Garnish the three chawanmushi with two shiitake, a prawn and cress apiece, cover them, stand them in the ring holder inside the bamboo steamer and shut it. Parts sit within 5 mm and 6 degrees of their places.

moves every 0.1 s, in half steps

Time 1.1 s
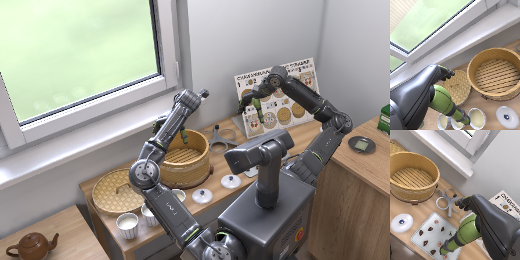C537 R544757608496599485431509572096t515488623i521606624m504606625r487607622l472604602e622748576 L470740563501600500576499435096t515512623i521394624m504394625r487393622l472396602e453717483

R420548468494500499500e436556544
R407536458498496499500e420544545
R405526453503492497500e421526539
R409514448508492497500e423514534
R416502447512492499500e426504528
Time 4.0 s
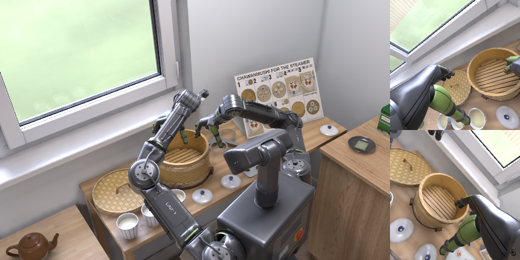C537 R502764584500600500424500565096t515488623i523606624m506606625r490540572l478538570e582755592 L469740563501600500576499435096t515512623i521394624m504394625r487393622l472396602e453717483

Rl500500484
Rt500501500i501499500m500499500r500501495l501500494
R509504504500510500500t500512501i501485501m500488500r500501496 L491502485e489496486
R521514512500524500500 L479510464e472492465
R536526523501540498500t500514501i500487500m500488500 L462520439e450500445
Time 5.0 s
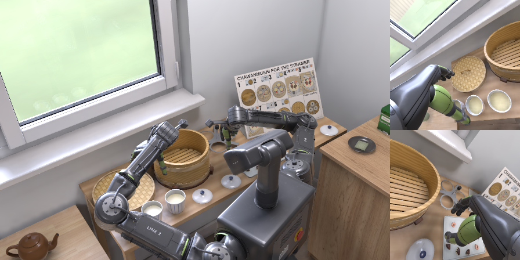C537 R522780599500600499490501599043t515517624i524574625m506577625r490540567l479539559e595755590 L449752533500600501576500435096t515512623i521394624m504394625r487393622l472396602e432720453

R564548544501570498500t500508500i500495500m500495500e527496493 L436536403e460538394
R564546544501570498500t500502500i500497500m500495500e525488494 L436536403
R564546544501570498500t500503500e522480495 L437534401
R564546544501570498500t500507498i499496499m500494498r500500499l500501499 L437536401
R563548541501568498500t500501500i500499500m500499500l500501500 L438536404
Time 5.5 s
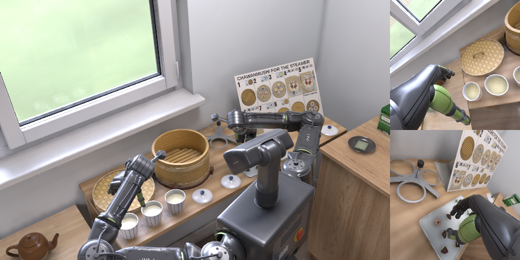C537 R540794612500600499554500584028t515526624i524569625m506569624r490540566l479539559e602752588 L432762506500600500576500435096t515512623i521394624m504394625r487393622l472396602e425731423

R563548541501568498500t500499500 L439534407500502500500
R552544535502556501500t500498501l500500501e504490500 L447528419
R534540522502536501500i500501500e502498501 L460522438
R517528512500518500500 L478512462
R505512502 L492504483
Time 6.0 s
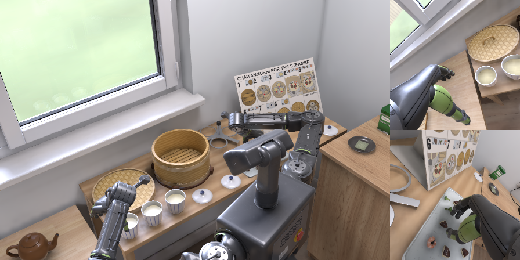C537 R550804619500600500581500559031t515524624i524570625m506570625r490540566l479539560e603752587 L421769489500600501575500434096t515512623i521394624m504394625r487393622l472396602e429741400

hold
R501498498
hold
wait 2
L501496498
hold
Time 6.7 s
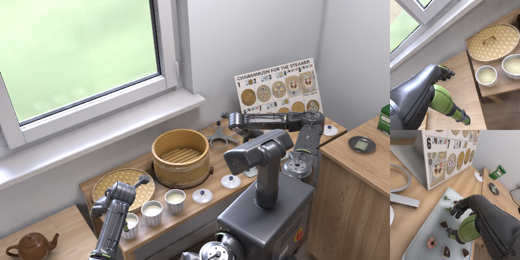C537 R550804619500600500581500559031t515524624i524570625m506570625r490540566l479539560e603752587 L421768489500600500576500434096t515512623i521394624m504394625r487393622l472396602e429741400

hold
R500500500500502500500
R496512505500504500500
R492524507502506501500
R495524506
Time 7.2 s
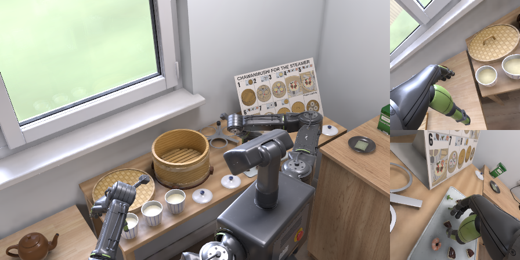C537 R549808620500600500582500557031t515524624i524570625m506570625r490540566l479539560e602752588 L421768489500600500576500434096t515512623i521394624m504394625r487393622l472396602e429741400

R499518502
R501510498
hold
hold
hold
R501502498
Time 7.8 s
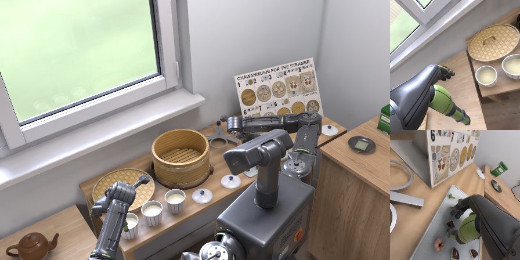C537 R549810620500600500582500557031t515524624i524570625m506570625r490540566l479539560e601753588 L421768490500600500576500434096t515512623i521394624m504394625r487393622l472396602e429741400

R501506498
R501508498
R501510498
R501498498
hold
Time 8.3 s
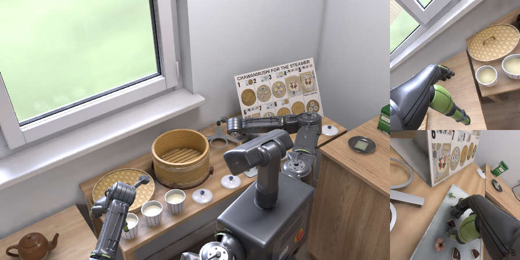C537 R549812620500600500582500557031t515524624i524570625m506570625r490540566l479539560e601754588 L421768489500600500576500434096t515512623i521394624m504394625r487393622l472396602e429741400

Rt500499500
hold
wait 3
R501494498498498499500m501500500
R499492497t500505500i500495500m501495500
R499492497501498498500t500504500i500499500m500498500l500500499
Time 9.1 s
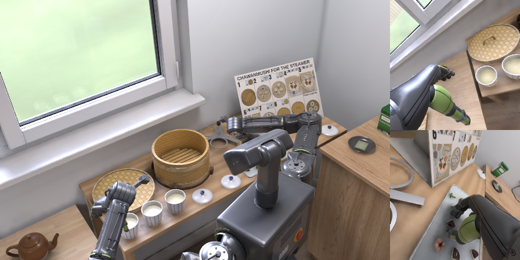C537 R549811620500600499582500557030t515524624i524569625m507569625r490540566l479539560e601753588 L421768490500600500576500434096t515512623i521394624m504394625r487393622l472396602e429741400

R501496498i500499500r500500498l500500498
R501498498500500500500t500502500i500499500m499499500r500500501l501500500
Rt500502500i500498500m500498500r500500499l501500499
R500504500i500499500m500499500r500500501l500500501
R502508501t500503499i500499499m500498499r500500499l500500499
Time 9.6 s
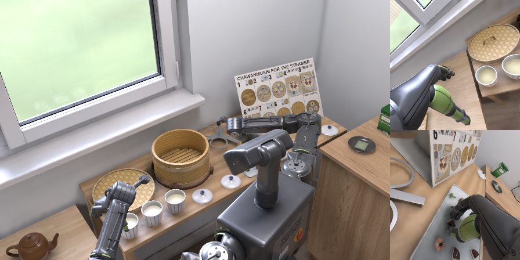C537 R549812620501600500582500558022t515529624i524566625m506566625r490540565l479539559e601754588 L421768489500600500576500434096t515512623i521394624m504394625r487393622l472396602e429741400

R501506498t500505500i500495500m500495500r500500501l500500501
Ri500496500
R503502499m500496500
Rt500505500i500496500m500495500
Rt500506499i500496500m500495500
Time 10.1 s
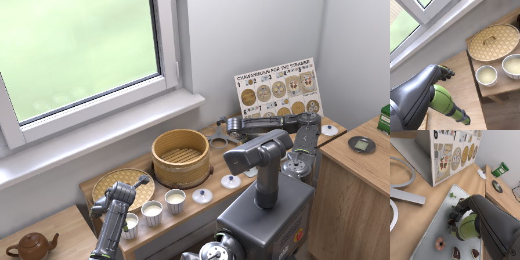C537 R548812620500600500582500558013t515532625i524561625m506559625r490540566l479539559e601754588 L421768489500600500576500434096t515512623i521394624m504394625r487393622l472396602e429741400

Rt500507499i500496500m500495500
Rt500502499i500495500m500500499
Ri500495500m500500499
Ri500495500
Rt500504499i499500500m500498500
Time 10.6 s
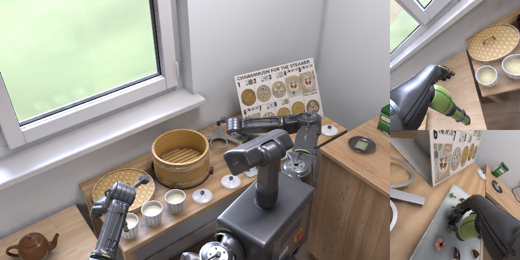C537 R549812620500600500582500558009t515532625i524555626m506558625r490540566l479539559e601754588 L421768489500600500575500434096t515512623i521394624m504394625r487393622l472396602e429741400

Rt500505499r500500498l500500499
Rl500500498
Rr500500497
Ri500499499r500501498
R503500499
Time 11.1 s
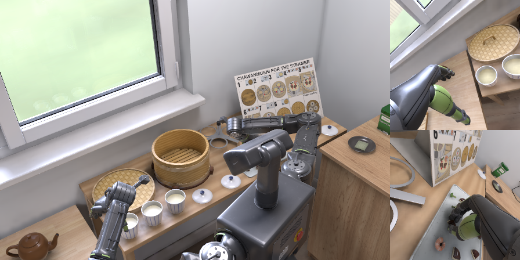C537 R549812620500600500582500558009t515533625i523557625m506558625r490541563l479539557e601754588 L421768489500600500576500434096t515512623i521394624m504394625r487393622l472396602e429741400

R503498499
R501496498
R501490498
R501470498
R501448498
